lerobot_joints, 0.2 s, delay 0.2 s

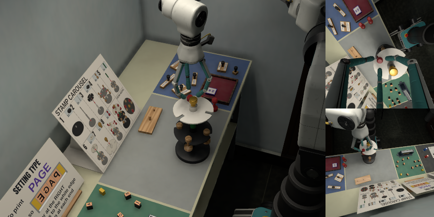R joints 96 43 -90 115 -88 91 129, 424 -98 240, 0 0 -100, -54 84 0, 39, tips 0 -26 199, 22 13 199, -23 13 199. Torso joints 308. Base. Camera 74 830 1140, 31 -64 -70, -91 -40 -4
{"j1.pos": 96.3, "j2.pos": 43.4, "j3.pos": -89.5, "j4.pos": 115.3, "j5.pos": -87.8, "j6.pos": 91.2, "j7.pos": 129.5, "grip.pos": 23, "thumb_x.pos": 0.0, "thumb_y.pos": -26.0, "thumb_z.pos": 199.2, "index_x.pos": 22.4, "index_y.pos": 13.0, "index_z.pos": 199.1, "middle_x.pos": -22.7, "middle_y.pos": 13.3, "middle_z.pos": 199.0, "t1.pos": 307.8, "forward.pos": 0.0, "left.pos": 0.0, "turn_left.pos": 0.0}

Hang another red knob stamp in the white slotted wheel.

{"j1.pos": 97.1, "j2.pos": 55.5, "j3.pos": -89.8, "j4.pos": 120.2, "j5.pos": -87.2, "j6.pos": 91.5, "j7.pos": 121.7, "grip.pos": 23, "thumb_x.pos": 0.0, "thumb_y.pos": -26.1, "thumb_z.pos": 199.1, "index_x.pos": 22.2, "index_y.pos": 12.9, "index_z.pos": 199.2, "middle_x.pos": -23.2, "middle_y.pos": 13.4, "middle_z.pos": 199.0, "t1.pos": 307.4, "forward.pos": 0.0, "left.pos": 0.0, "turn_left.pos": 0.0}
